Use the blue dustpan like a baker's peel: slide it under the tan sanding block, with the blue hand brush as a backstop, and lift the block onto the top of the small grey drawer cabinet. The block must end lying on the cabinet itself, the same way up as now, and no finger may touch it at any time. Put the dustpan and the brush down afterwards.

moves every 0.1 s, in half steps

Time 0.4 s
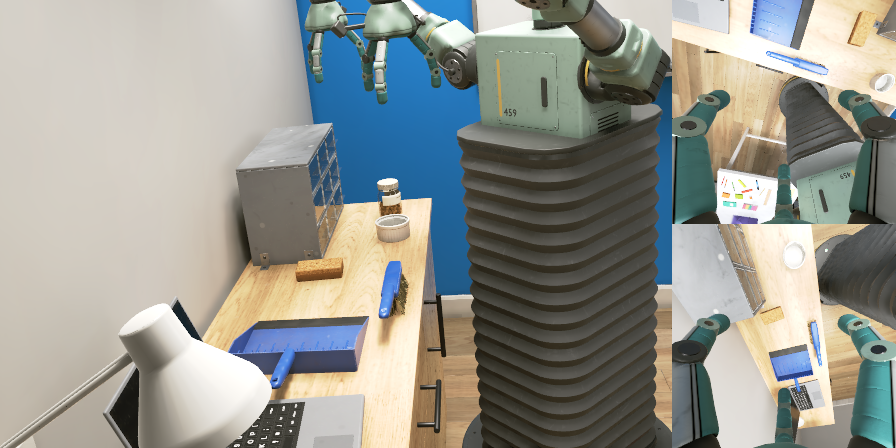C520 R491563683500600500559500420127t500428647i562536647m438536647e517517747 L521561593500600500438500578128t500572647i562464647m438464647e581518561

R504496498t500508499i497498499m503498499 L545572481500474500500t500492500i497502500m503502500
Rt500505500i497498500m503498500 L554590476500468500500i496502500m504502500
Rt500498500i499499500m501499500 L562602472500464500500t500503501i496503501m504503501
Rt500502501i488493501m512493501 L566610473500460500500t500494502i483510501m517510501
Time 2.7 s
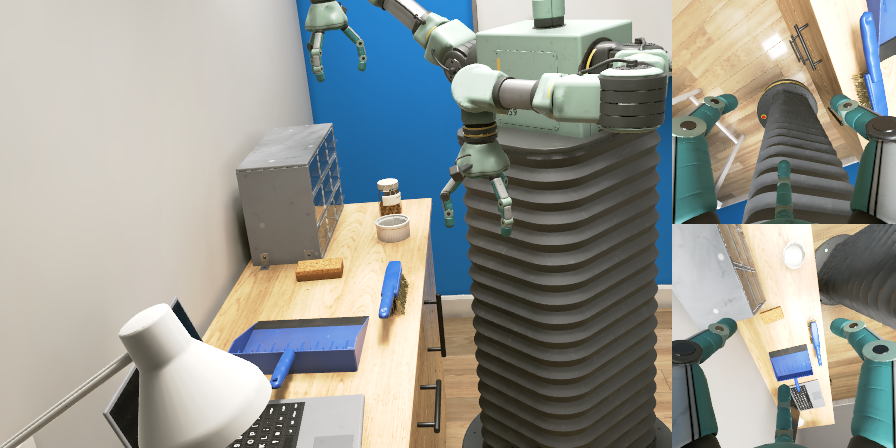C520 R491563683500600500559500420115t500434646i556533646m444533646e517517747 L554623578500600500401500515115t500565646i557468647m443468647e602563526

hold
hold
R506496500
hold
hold
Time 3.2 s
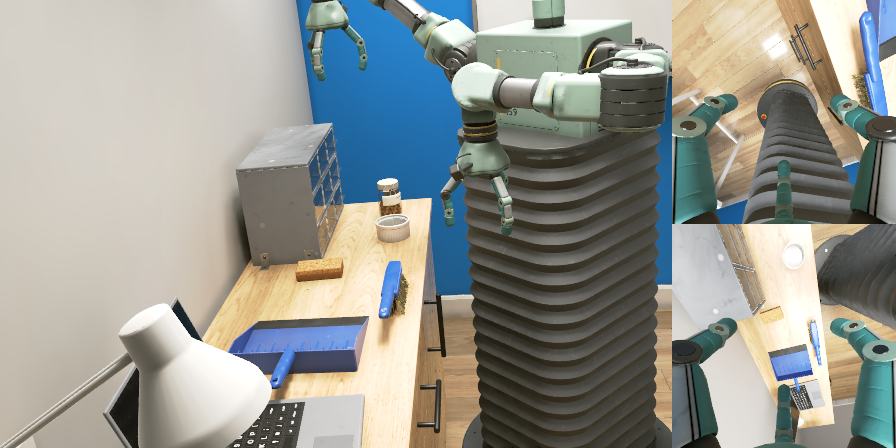C520 R491563683500600500559500420115t500434646i556533646m444533646e517517748 L555622578500600500401500515115t500565646i557468647m443468647e602562526

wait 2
R504498502 L504498500
R502500506498502500500
R501502512
R501504520496504500500e505514516
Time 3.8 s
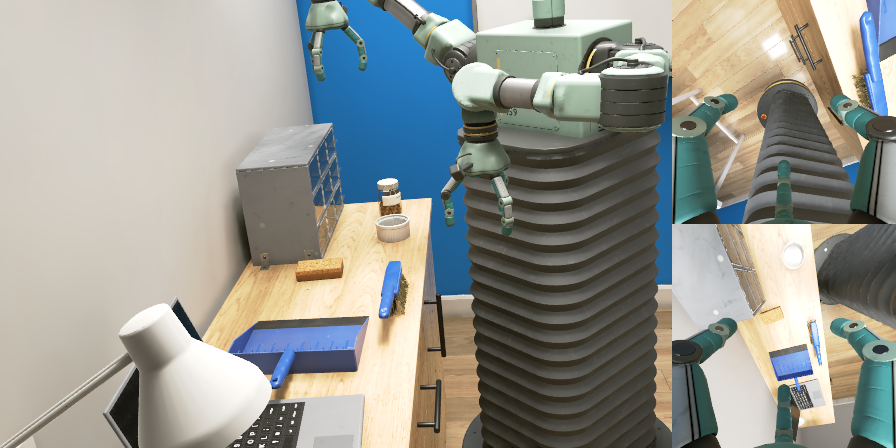C520 R491563684500600499559499419115t500434646i556533646m444533646e517518748 L555622578500600500401500515115t500565646i557468647m443468647e602562526

R500508526494504498500e508516523
R500512532492504497500e512522531
R499514536490504495500e511528537
R501520540488506495500e511536541
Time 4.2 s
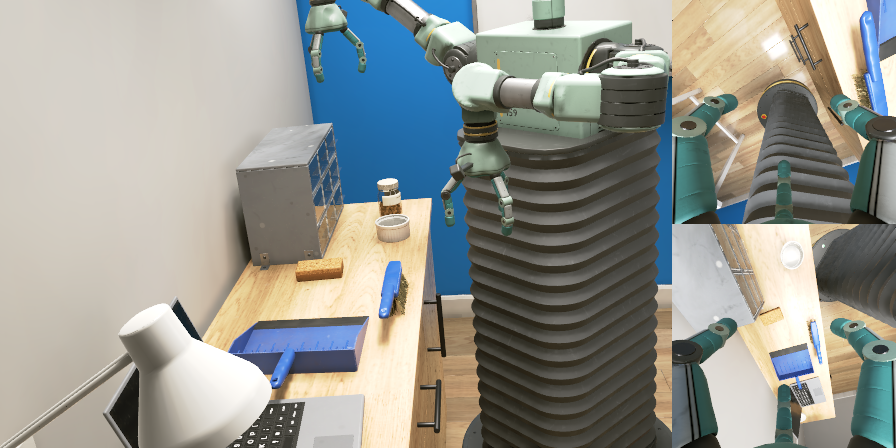C520 R491565689502600494557494418115t500434646i556533646m444533646e519521754 L555622578500600500401500515115t500565646i557468647m443468647e602562526

R501526540486506495500e511544545
R503532540486504493500e509552547
R503538538484502493500e507558547
R506544534483500491500e505566546
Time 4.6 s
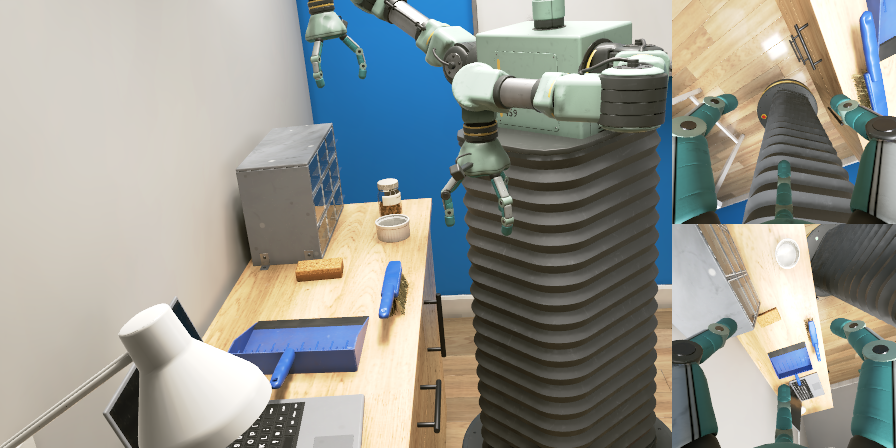C520 R491571695505599486554485417115t500434646i556533646m444533646e521529762 L555622578500600500401500515115t500565646i557468647m443468647e602563526

R508550527481498491500e501574544
R511556519479496488500e497582540
R513560509479494488500e492588533
R514564497477490486500e484590523
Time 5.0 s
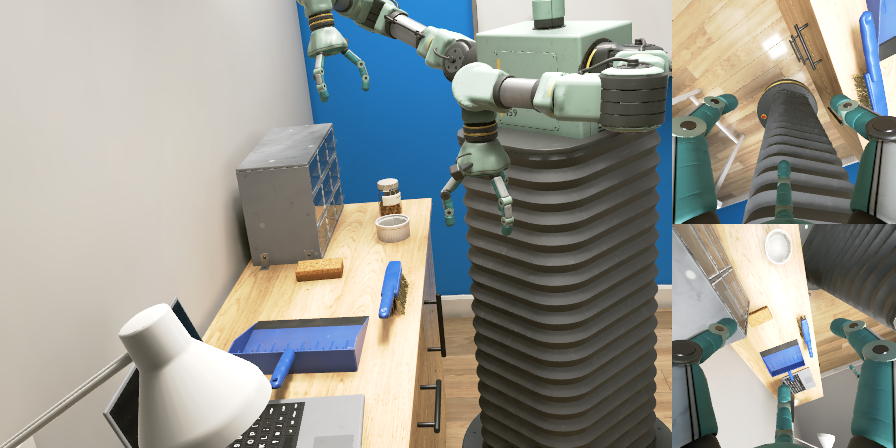C520 R492580698512596475555472421115t500434646i556533646m444533646e521543769 L555622578500600500401500515115t500565646i557468647m443468647e602563526

R513566483477488486500e477596514
R512568471477484486500e470596504
R511568457477482488500e461598491
R510566445479480490500e453594481
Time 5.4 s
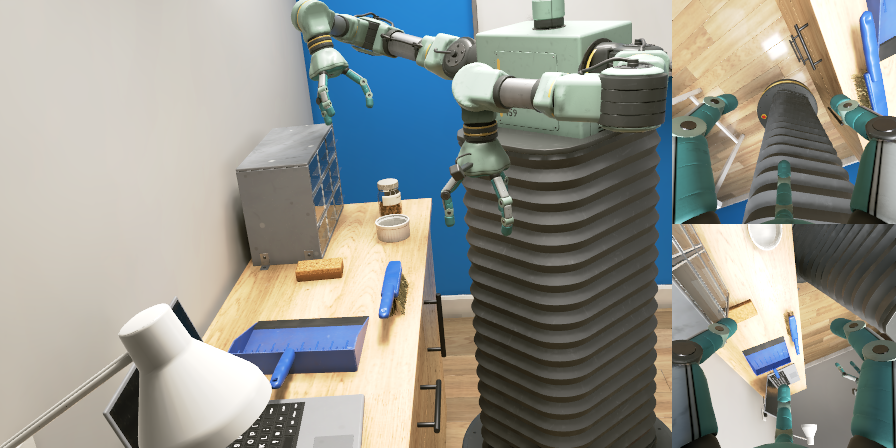C520 R493591693521591463559458431115t500434646i556533646m444533646e518558771 L555622578500600500401500515115t500565646i557468647m443468647e602563526

R509564434481480491500
R507560424482478493500e441586456 Le498500502
R506556416484478493500e436578443 Le498500502
R507550408488476495500e433564433 Le498500502
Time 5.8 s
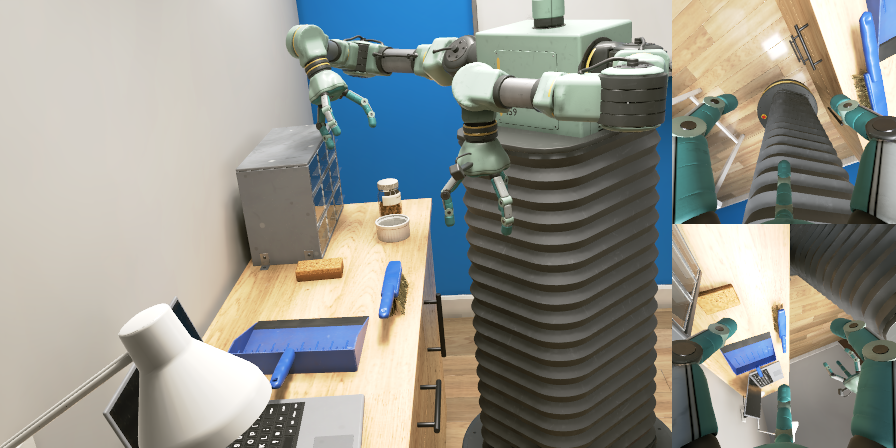C520 R494601681530586458564449442115t500434646i556533646m444533646e509571765 L555622578500600500401500515115t500565646i557468647m443468647e602562526

R509544402490474497500e431550425
R513538399494472502500e430534415
R515532399498472506500e432520411
R517528401501470508500e434504407
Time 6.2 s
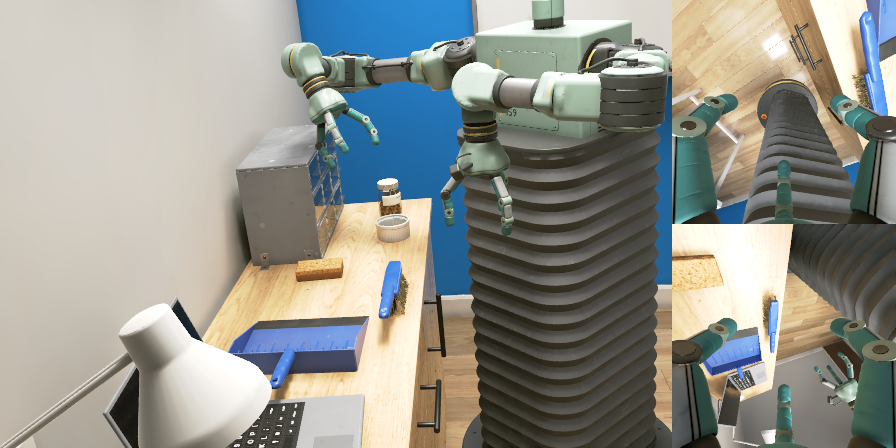C520 R495607665536584460572448454115t500434646i556533646m444533646e499578753 L555622578500600500401500515115t500565646i557468647m443468647e602562526

R519524405503470510500e439488405
R520520411505470514500e445476406
R520516419507472517500e451466406
R519512427511474519500e457456407 Le500500500
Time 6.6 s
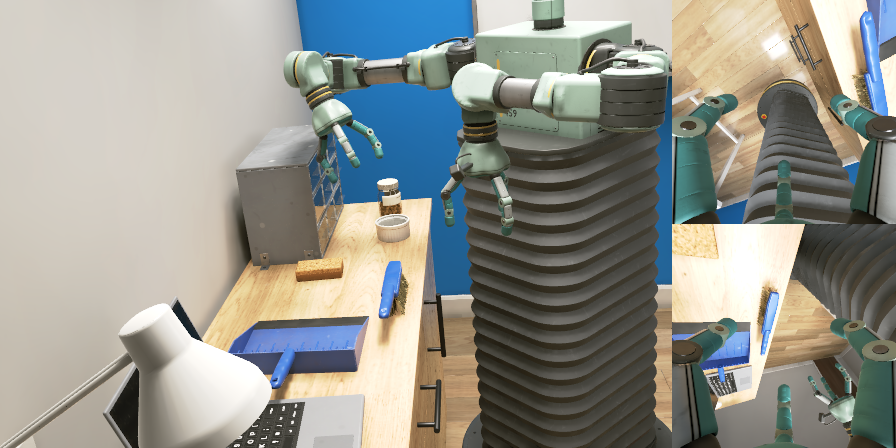C520 R498611651536588469582454466115t500434646i556533646m444533646e489575739 L555622578500600500401500515115t500565646i557468647m443468647e602562526

R515510435513474521500e464448409 Le498500500
R510508445512476525500e472440416
R505506452514478525500e478434418
R501504460514480525500e485430427
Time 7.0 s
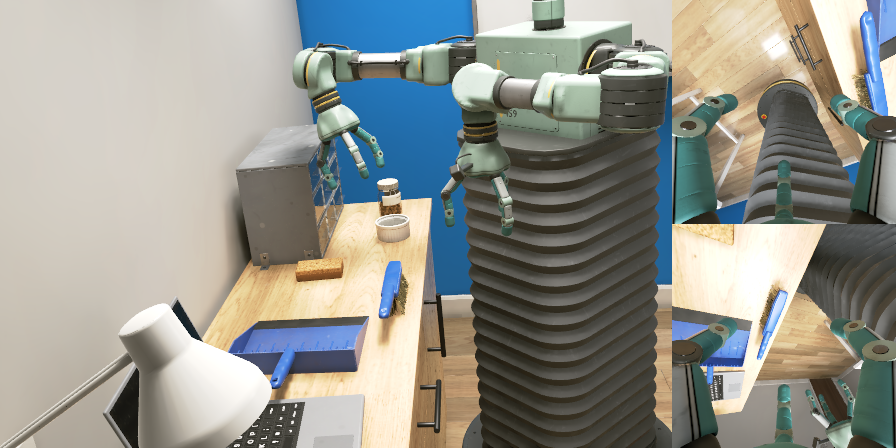C520 R499613642528594480591467474115t500434646i556533646m444533646e484566726 L555622578500600500401500515115t500565646i557468647m443468647e602563526

R496500468514482525500e491428431
R492500475514486527500e496430440
R489498481514488525500e500436444
R487496487514490525500e504438450
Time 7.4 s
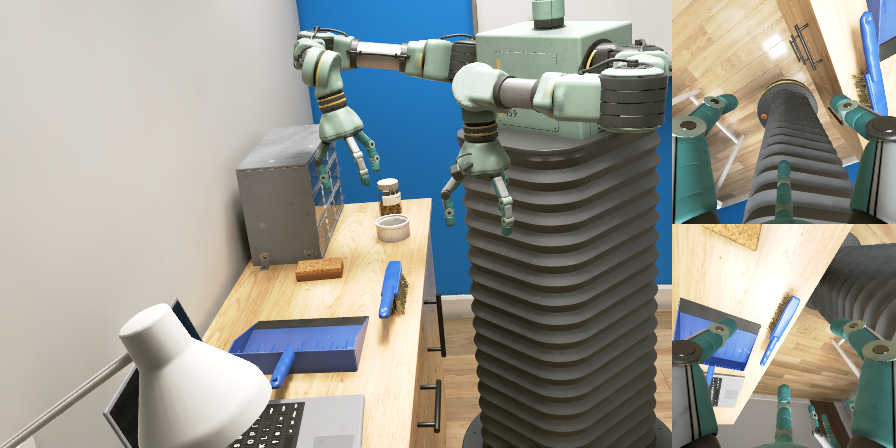C520 R497614639518598489596480479115t500434646i556533646m444533646e483555716 L555622577500600500401500515115t500565646i557468647m443468647e602562526

R485494491512490523500e505444454
R484492495511492521500e509446463
R486492499511494519500e508452469
R488492501509496515500e510458473
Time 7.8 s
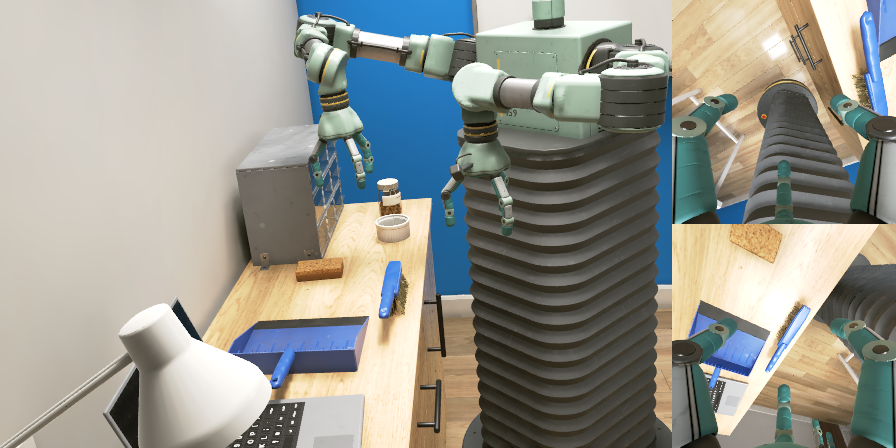C520 R493613638505600497598494483115t500434646i556533646m444533646e484546710 L555622577500600500401500515115t500565646i557468647m443468647e602562526

R490492501507496513500
R490492501505498510500
R494494502503498508500
hold
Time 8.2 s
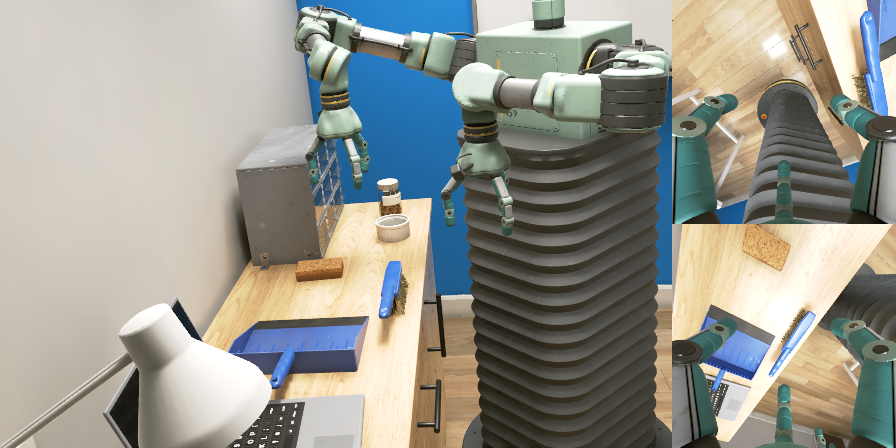C520 R491612638500600500599500485115t500434646i556533646m444533646e485542707 L555622577500600500401500515115t500565646i557468647m443468647e602562526

hold
hold
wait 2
R513514489
R522534474
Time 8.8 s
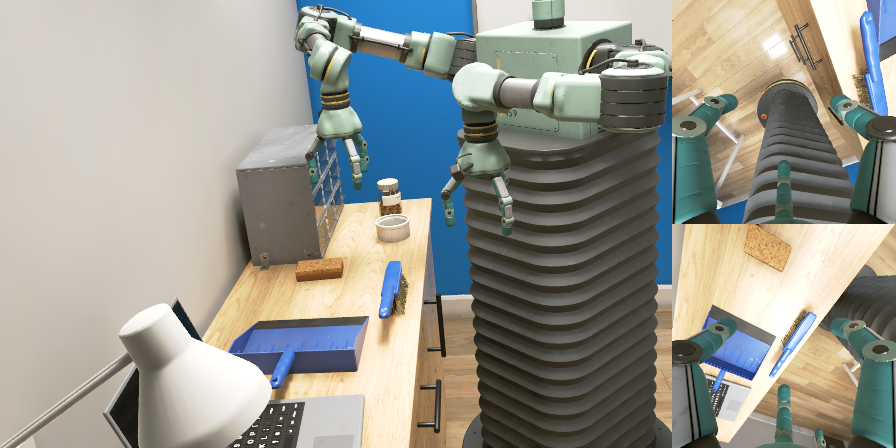C520 R491613638499600500599501485115t500434646i556533646m444533646e485542707 L555622577500600500401500515115t500565646i557468647m443468647e602562526

R535560456
R544580445e486542421
R553594436e489550403
R557602430
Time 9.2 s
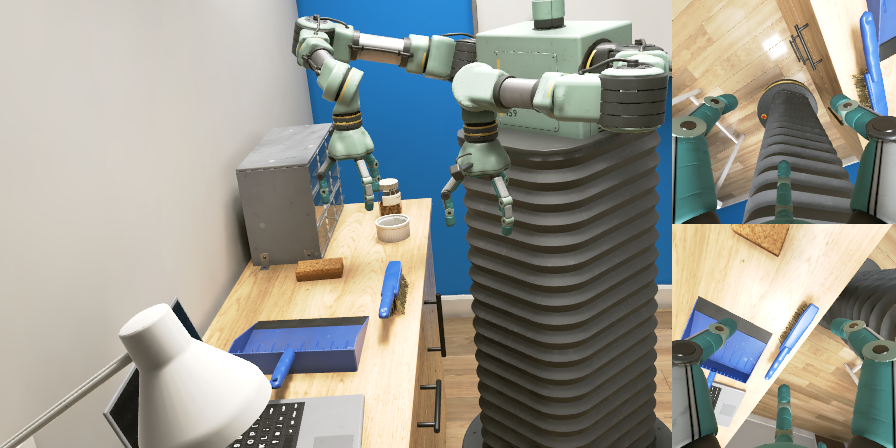C520 R497624630499600500599501485115t500434646i556533646m444533646e483547696 L555622577500600500401500515115t500565646i557468647m443468647e602562526

R559604428
R559602430
R555592438
R546576449
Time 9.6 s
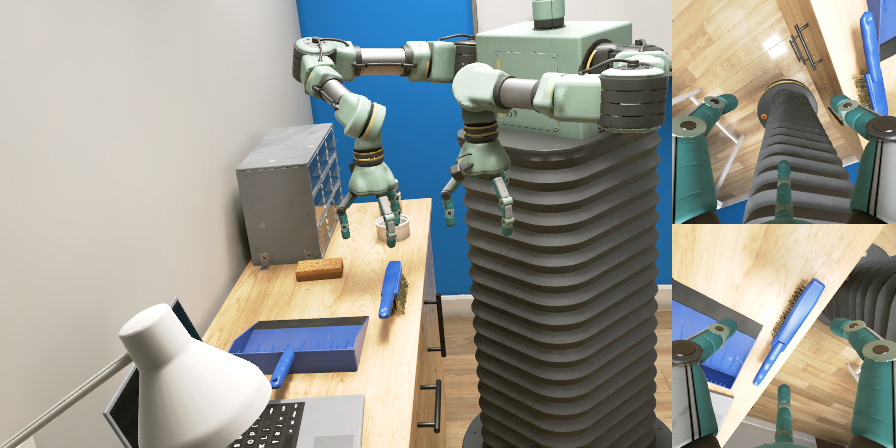C520 R506641618499600501599501485115t500434646i556533646m444533646e482557680 L555622577500600500401500515115t500565646i557468647m443468647e602562526

R531550466
hold
hold
hold
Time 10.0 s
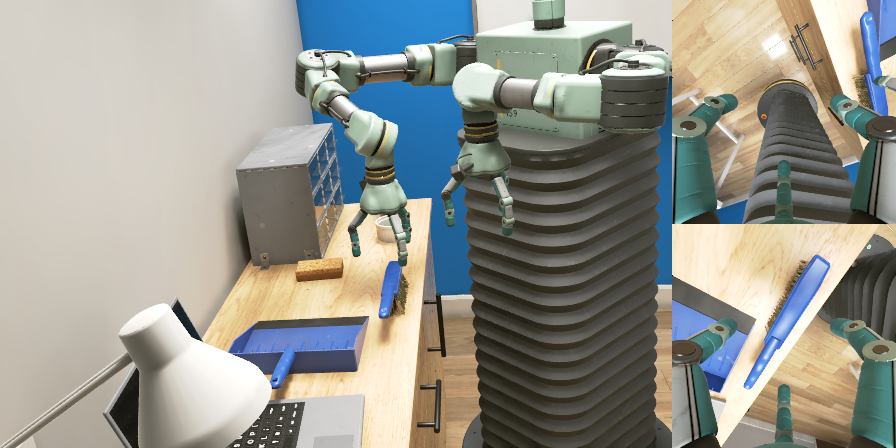C520 R509647614499600500599501485115t500434646i556533646m444533646e483562674 L555622577500600500401500515115t500565646i557468647m443468647e602562526

hold
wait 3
R500498502
R498498504
hold
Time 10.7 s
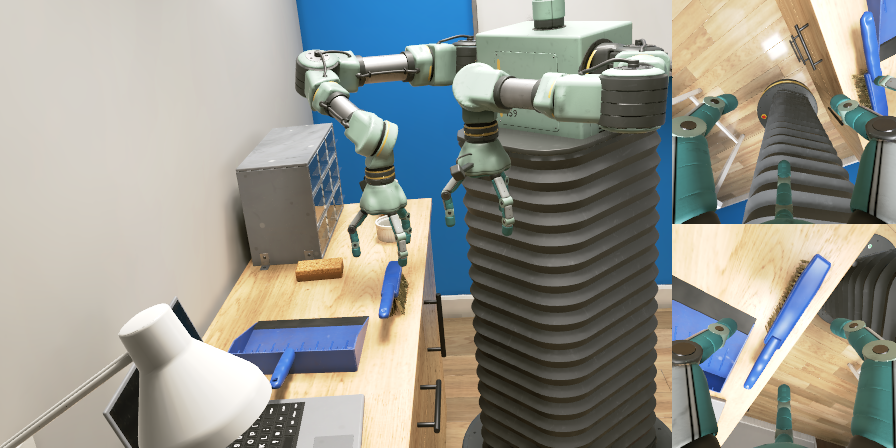C520 R509647614499600500599501485115t500434646i556533646m444533646e483563674 L555622577500600500401500515115t500565646i557468647m443468647e602562526

hold
R502498502
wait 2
R500520502
R500546502
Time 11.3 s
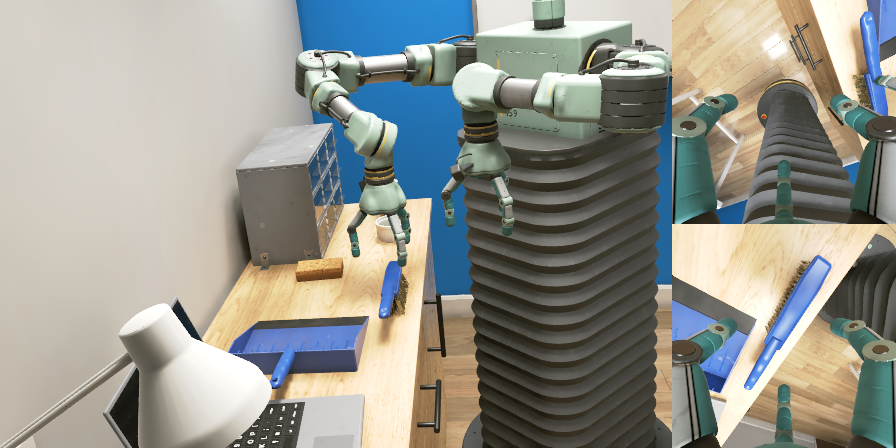C520 R509648614499600500599501485115t500434646i556533646m444533646e483563674 L555622577500600500401500515115t500565646i557468647m443468647e602562526

R498574502
R498588502
R498586500
R502574502
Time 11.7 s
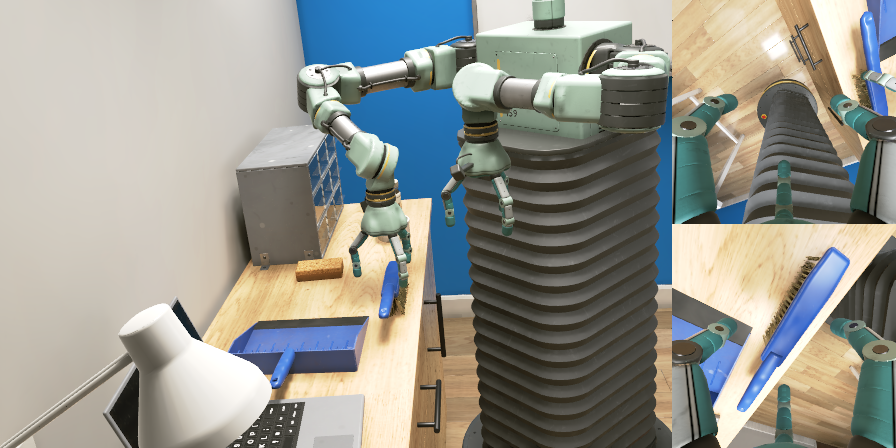C520 R508661614500600500599500485115t500434646i556533646m444533646e483572672 L555622577500600500401500515115t500565646i557468647m443468647e602562526

R502548502e505534488
Re502516494
hold
hold
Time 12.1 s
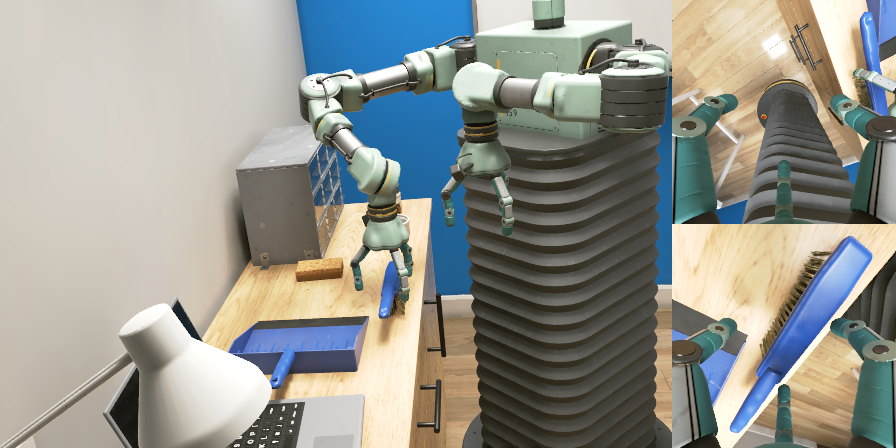C520 R508667614499600500599501485115t500434646i556533646m444533646e484576671 L555622577500600500401500515115t500565646i557468647m443468647e602562526

hold
hold
Rt500523501i485491501m515491501
Rt500521502
R502498502t500519502i485491501m515491501
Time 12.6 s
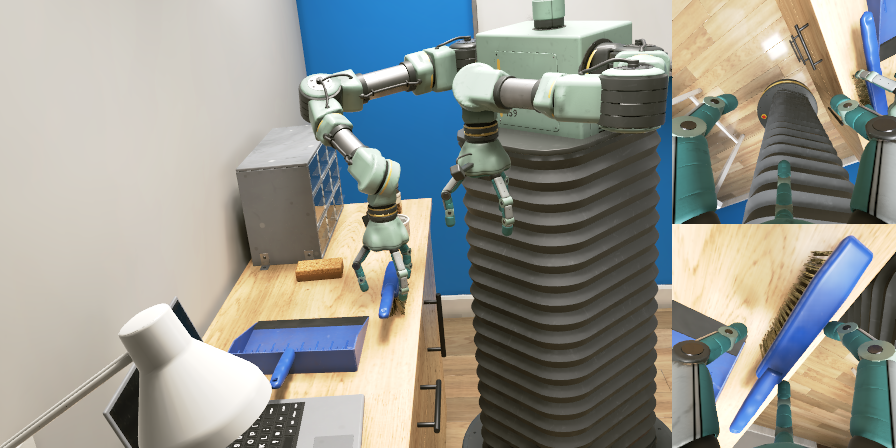C520 R508667614499600500599501485089t500450648i547527647m453527647e484576671 L555622577500600500401500515115t500565646i557468647m443468647e602562526

Rt500524496i491495499m509495499
Rt500524495m507496499
Rt500523494m504498499
Rt500517496m501499500
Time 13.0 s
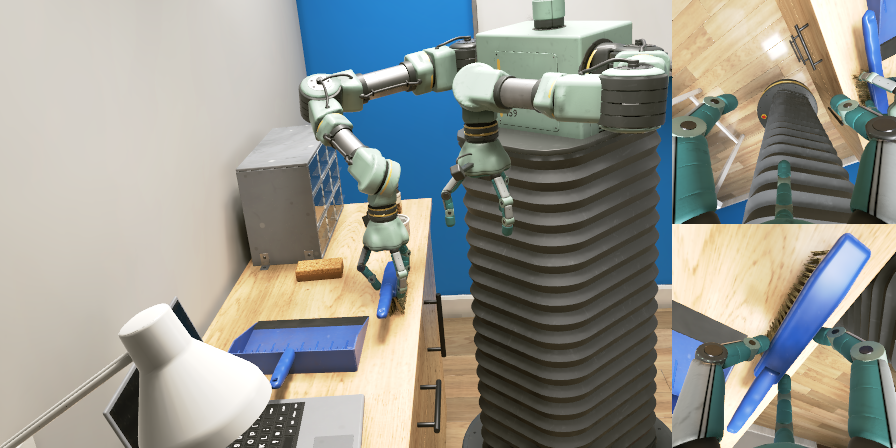C520 R508667614499600500599501485061t500474645i538523647m462523647e484576671 L555622577500600500401500515115t500565646i557468647m443468647e602562526

Rt500514497i498497500m502497500
Ri497494500m502494500
Ri496490500m503489499
Ri495486499m504485498
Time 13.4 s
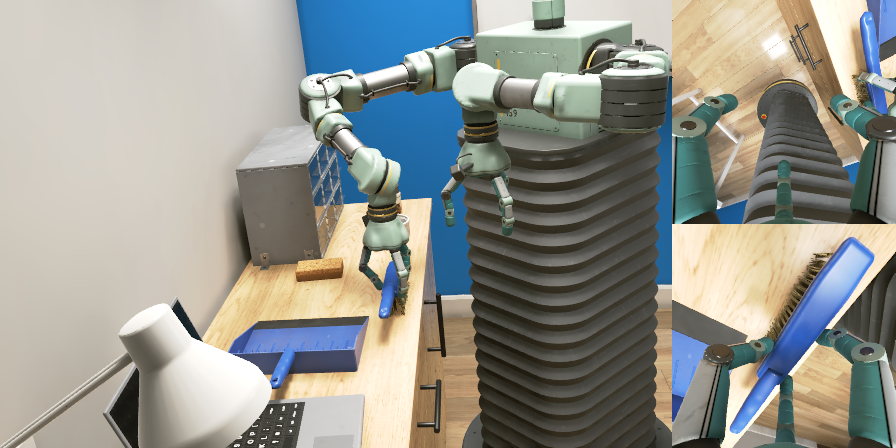C520 R508667614499600500599501485060t500478646i538525647m462525647e484576671 L555622577500600500401500515115t500565646i557468647m443468647e602562526

Ri495483498m505483497
Ri494483497m506483497
hold
R502494502
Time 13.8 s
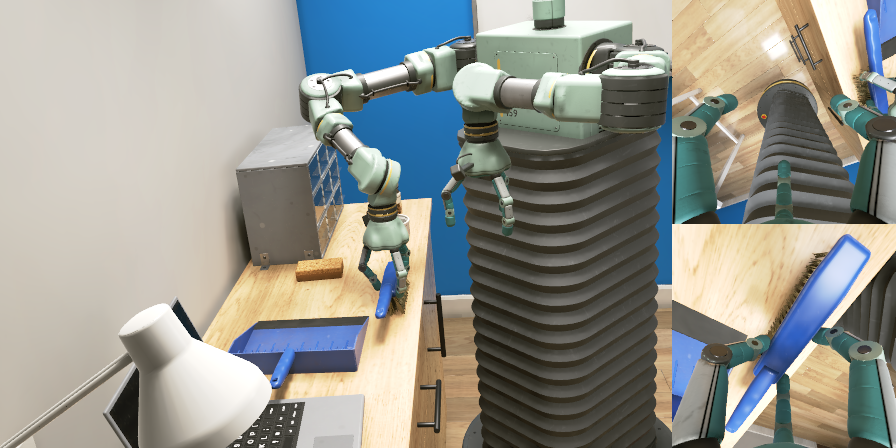C520 R508667614499600500599501485059t500474647i537521647m462520646e484576671 L555622577500600500401500515115t500565646i557468647m443468647e602562526

R502474502
R501450508
R502426526500498502500
R498416552500494504500
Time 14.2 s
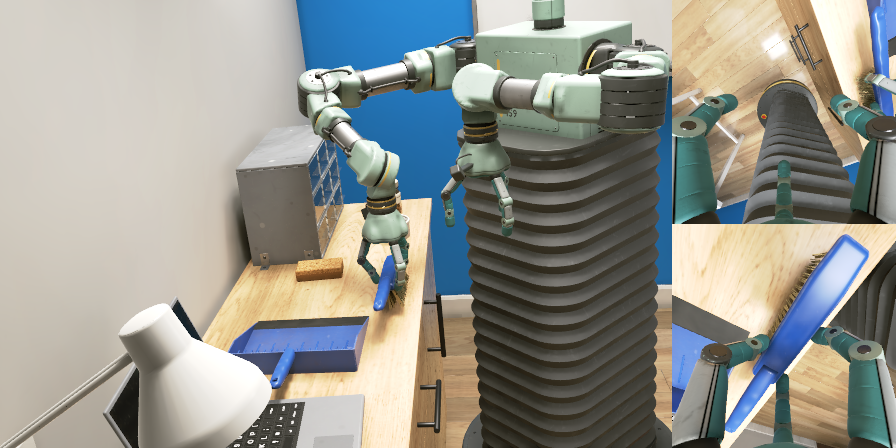C520 R508663614499600500599501485059t500473647i537520647m462519646e483572673 L555622577500600500401500515115t500565646i557468647m443468647e602562526

R476436581502492506500
R447466600501490508500e483458595
R414484602502490506500
R393486591502492506500 L500498502
